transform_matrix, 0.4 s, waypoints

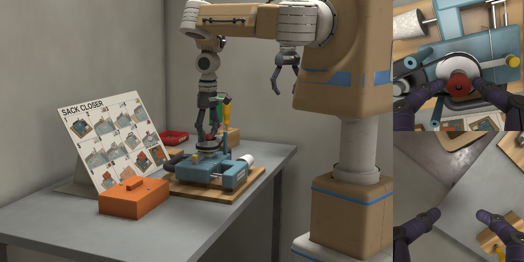R 430 -217 247, 0 0 -100, 48 88 0, 47, tips 0 -32 146, 0 32 147. L 441 170 139, 0 0 -100, -24 97 0, 36, tips 0 27 146, 0 -26 147. Base. Camera -680 1214 512, 73 -65 -23, -67 -75 0
right matrix: -0.875 0.483 0.000 0.430 0.483 0.875 0.001 -0.217 0.001 0.001 -1.000 0.247; gripper: 0.047; thumb: 0.000 -0.032 0.146; index: 0.000 0.032 0.147
left matrix: -0.971 -0.241 -0.001 0.441 -0.241 0.971 0.004 0.170 0.000 0.004 -1.000 0.139; gripper: 0.036; thumb: 0.000 0.027 0.146; index: 0.000 -0.026 0.147
base: 0.000 0.000 0.000

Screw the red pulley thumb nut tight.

right matrix: -0.876 0.483 0.001 0.430 0.483 0.876 0.000 -0.217 -0.001 0.001 -1.000 0.247
left matrix: -0.439 -0.899 0.002 0.441 -0.899 0.439 0.001 0.170 -0.002 -0.001 -1.000 0.140; gripper: 0.035; thumb: 0.000 0.026 0.147; index: 0.000 -0.025 0.147
